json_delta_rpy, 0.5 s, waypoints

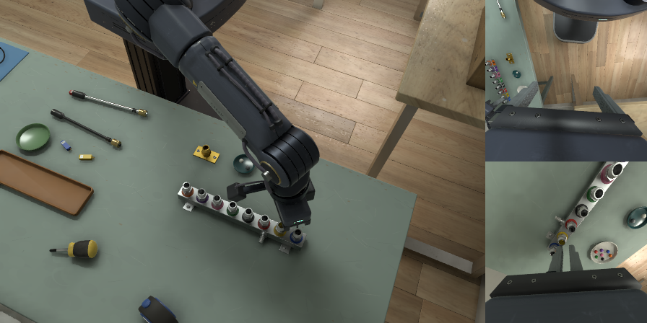R 621 -442 71, 6 7 -100, -77 64 0, 12. L 370 -76 334, 0 0 -100, 0 100 0, 110. Camera 724 -766 808, -28 44 -85, 83 56 2

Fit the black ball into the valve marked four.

{"right": {"position": {"x": -25.7, "y": 105.2, "z": 0.0}, "rotation": {"roll": -24.2, "pitch": 15.8, "yaw": 4.5}}, "left": {"position": {"x": -0.2, "y": 0.7, "z": 0.1}, "rotation": {"roll": -0.1, "pitch": -0.1, "yaw": 0.0}}}
